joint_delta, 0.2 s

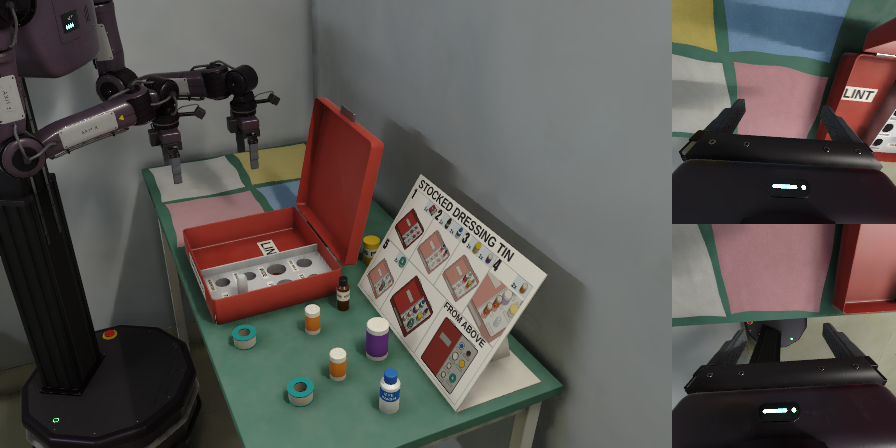R joints -4 3 -50 105 -9 -101 29, 282 60 175, 0 -1 -100, 50 -86 0, 110. L joints 2 -2 -6 98 -13 -100 49, 456 162 176, 0 0 -100, 50 -87 0, 110. Torso joints 920. Base. Camera 851 -1343 868, -9 86 -51, 99 10 0

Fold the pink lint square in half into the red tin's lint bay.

R499501501501500500499500 L501500498500500500501500 B500518495
